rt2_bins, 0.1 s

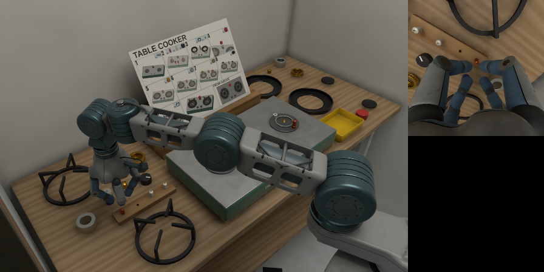R 671 359 100, 0 -1 -100, 26 96 -1, 27, tips 0 -23 157, 23 0 158, 0 23 157, -23 0 158. Base. Camera 24 579 832, 60 -49 -64, -64 -76 -2

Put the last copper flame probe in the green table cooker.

0 129 128 128 128 128 128 212 128 128 128 128 128 128 128 128 128 128 128 128 128 128 128
